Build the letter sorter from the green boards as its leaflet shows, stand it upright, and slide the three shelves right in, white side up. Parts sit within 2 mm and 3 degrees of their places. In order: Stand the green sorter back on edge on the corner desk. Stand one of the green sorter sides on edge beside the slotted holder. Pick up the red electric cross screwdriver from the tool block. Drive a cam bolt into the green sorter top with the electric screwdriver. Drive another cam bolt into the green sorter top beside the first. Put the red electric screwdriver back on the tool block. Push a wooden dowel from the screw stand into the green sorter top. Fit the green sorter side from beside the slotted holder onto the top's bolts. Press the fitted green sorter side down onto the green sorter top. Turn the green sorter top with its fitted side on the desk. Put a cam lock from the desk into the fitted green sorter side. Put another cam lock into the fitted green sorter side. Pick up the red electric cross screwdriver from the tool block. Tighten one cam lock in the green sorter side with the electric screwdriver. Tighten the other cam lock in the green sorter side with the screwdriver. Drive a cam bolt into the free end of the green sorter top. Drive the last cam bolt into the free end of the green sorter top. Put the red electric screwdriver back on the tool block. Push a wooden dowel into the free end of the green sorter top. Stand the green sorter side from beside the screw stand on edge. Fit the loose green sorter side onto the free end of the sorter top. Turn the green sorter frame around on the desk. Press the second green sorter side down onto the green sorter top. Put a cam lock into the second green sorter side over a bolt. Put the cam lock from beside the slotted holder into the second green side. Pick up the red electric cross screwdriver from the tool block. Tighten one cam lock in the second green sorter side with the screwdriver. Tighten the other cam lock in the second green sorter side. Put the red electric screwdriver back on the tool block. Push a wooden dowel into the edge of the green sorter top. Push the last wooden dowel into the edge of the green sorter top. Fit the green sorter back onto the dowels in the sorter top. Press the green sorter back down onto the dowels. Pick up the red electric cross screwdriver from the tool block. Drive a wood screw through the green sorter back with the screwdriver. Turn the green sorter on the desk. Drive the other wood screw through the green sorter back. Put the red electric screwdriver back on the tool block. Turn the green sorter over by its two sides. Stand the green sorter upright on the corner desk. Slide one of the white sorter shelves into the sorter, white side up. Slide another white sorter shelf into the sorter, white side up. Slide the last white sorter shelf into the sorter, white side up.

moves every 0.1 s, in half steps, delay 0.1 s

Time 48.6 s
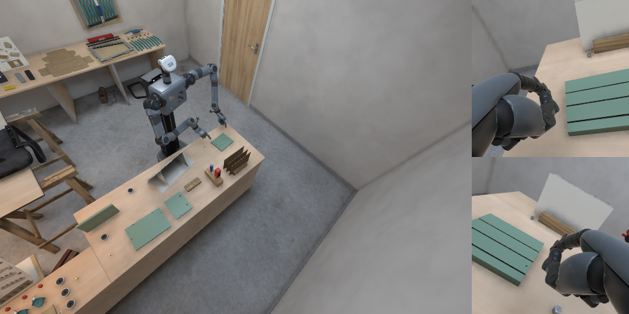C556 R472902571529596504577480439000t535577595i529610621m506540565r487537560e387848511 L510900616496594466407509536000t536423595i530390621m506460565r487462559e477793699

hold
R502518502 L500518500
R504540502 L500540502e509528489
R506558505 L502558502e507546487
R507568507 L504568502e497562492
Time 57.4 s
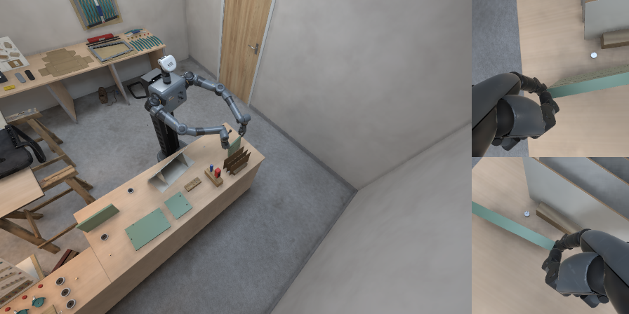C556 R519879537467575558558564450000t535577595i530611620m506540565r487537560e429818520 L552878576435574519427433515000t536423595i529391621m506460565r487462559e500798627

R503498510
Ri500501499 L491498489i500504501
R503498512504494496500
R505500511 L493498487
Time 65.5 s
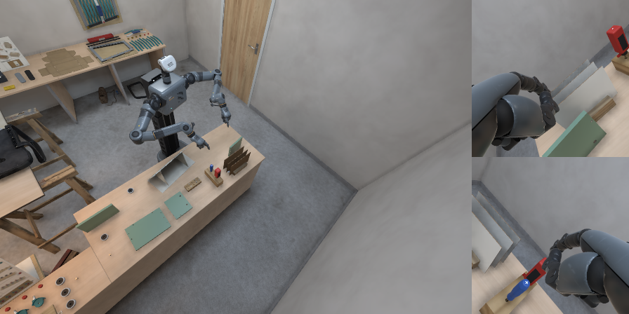C556 R472833491513599494588486454000t535577595i530610620m506540565r487537560e357805481 L518836567509599489442514580000t536423595i530390621m506460565r487462559e490798683

L500500500
hold
hold
hold
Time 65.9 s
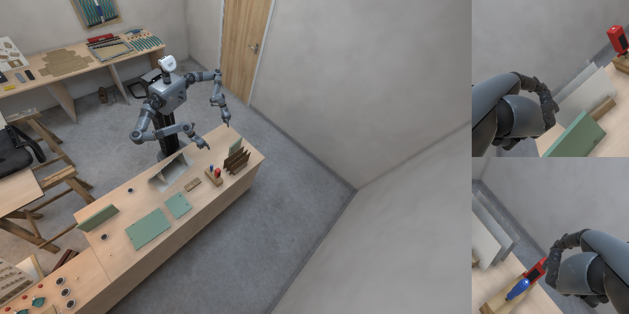C556 R472833490512599493588486455000t535577595i530610620m506540565r487537560e357805481 L518836567509599489442514580000t536423595i530390621m506460565r487462559e490798683

B500500501
B500500506
B500500514
B500500523
R502498502 B500500530
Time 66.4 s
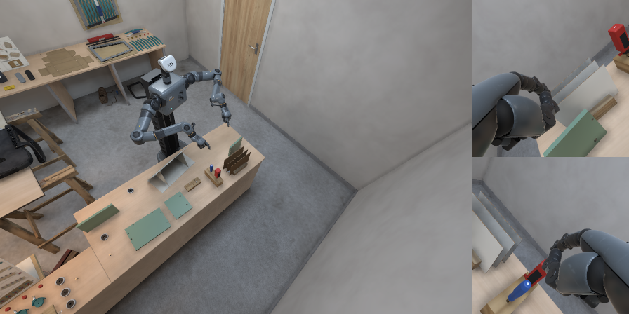C556 R474833492512599494589486456000t535577595i530610620m506540565r487537560e359805481 L518836569509599490441514579000t536423595i530390621m506460565r487462559e489798685

L502500504 B500500536
R502500502 B500500542
R502500502 B500500548
B500500554
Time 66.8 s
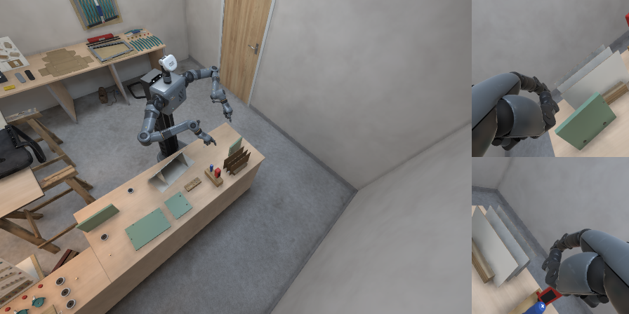C556 R488833504513599495594486467000t535577595i530610620m506540565r487537560e378805479 L522836587510599491431514571000t536423595i530390621m506460565r487462559e477798700

B500500559
B500500564
L500500502 B500500569
R500500502 B500500573
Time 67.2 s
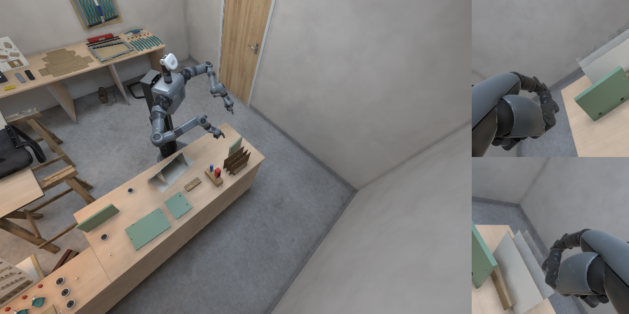C556 R503833523513599497598486483000t535577595i530610620m506540565r487537560e396805480 L524836610511599492421514559000t536423595i530390621m506460565r487462559e463798712

B500500576
B500500579
R500498502 L498498502 B500500581
B500500582
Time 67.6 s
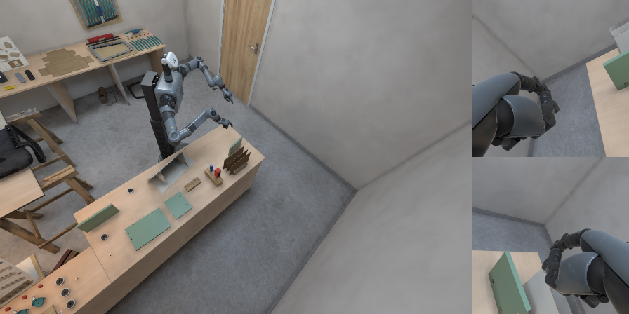C556 R520833553514599500599486505000t535577595i530610620m506540565r487537560e426805486 L520836642513599495409514540000t536423595i530390621m506460565r487462559e437798728

B500500583
B500500584
R498500500 L500500500 B500500583
B500500583
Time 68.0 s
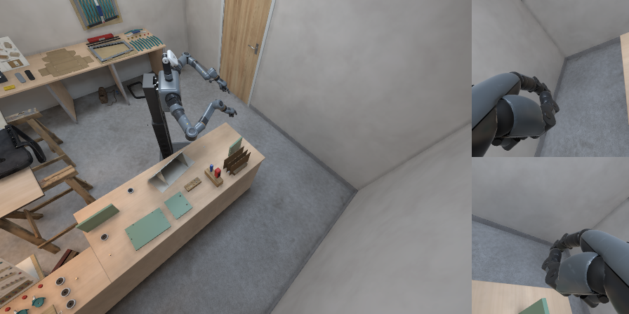C556 R530833594513599504593486533000t535577595i530610620m506540565r487537560e462805506 L505835680514599499402514513000t536423595i530390621m506460565r487462559e397797739

B500500581
B500500578
B500500575
B500500571
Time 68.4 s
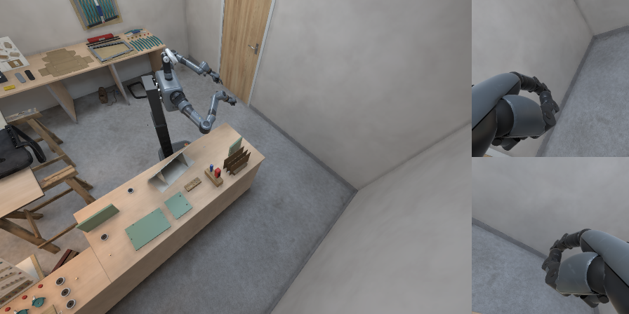C556 R529833631512599507583486555000t535577595i530610620m506540565r487537560e484805528 L484836708514599502402514489000t536423595i530390621m506460565r487462559e366797739

B500500567
B500500563
L500500498 B500500557
R500500498 B500500551
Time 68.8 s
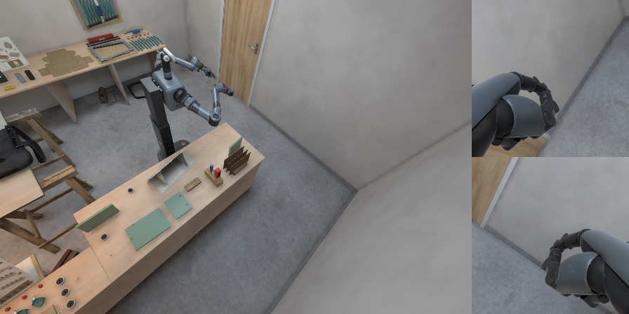C556 R522833660510599509570486570000t535577595i530610620m506540565r487537560e498805550 L462836727513599505406514469000t536423595i530390621m506460565r487462559e341798734

B500500546
B500500539
L502498498 B500500532
B500500525
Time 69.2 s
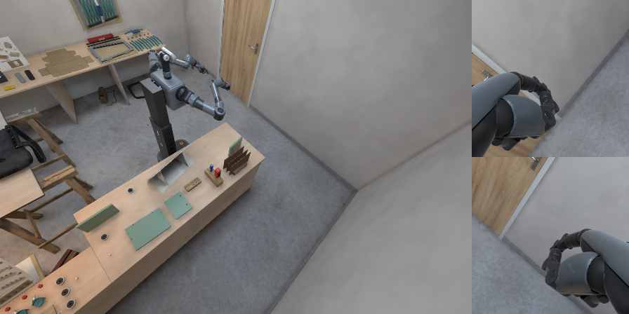C556 R514833678509599511560486579000t535577595i530610620m506540565r487537560e504805564 L446836736512599507411514457000t536423595i530390621m506460565r487462559e326798728

R502500498 B500500519
B500500512
R502500496 L502500498
B505500500
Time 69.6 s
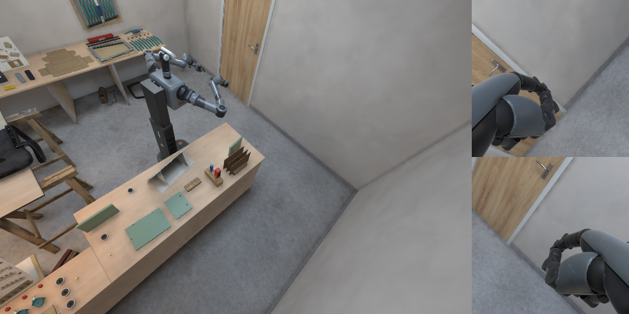C556 R510833684508599511556486582000t535577595i530610620m506540565r487537560e506805569 L439835739512599507413514452000t536423595i530390621m506460565r487462559e322798726

B513500499
B522500499
B530500499
B539500499
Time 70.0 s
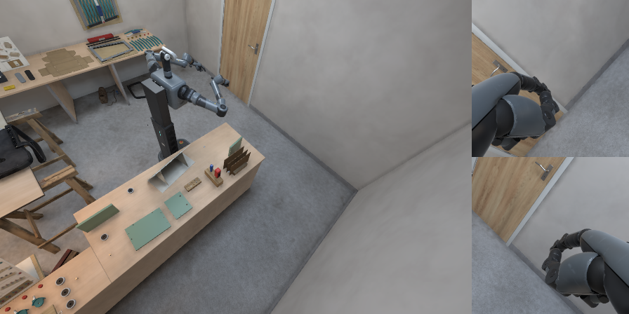C556 R514833688508599512556486582000t535577595i530610620m506540565r487537560e511805575 L444835744512599508413514452000t536423595i530390621m506460565r487462559e327798733

B546500500
B553500500
B558500500
B562500500
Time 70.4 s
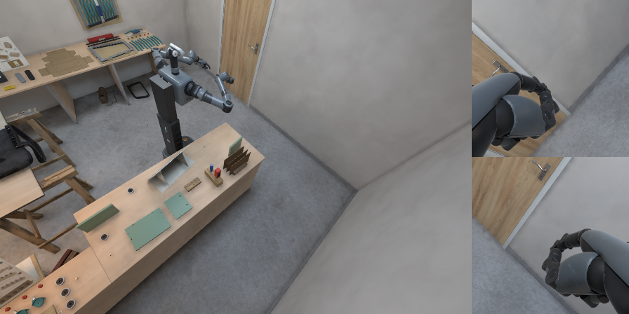C556 R528833705508599511556486582000t535577595i530610620m506540565r487537560e525805593 L458835760512599507413514452000t536423595i530390621m506460565r487462559e342798750

B565500500
B567500499
B567500499
B566500500
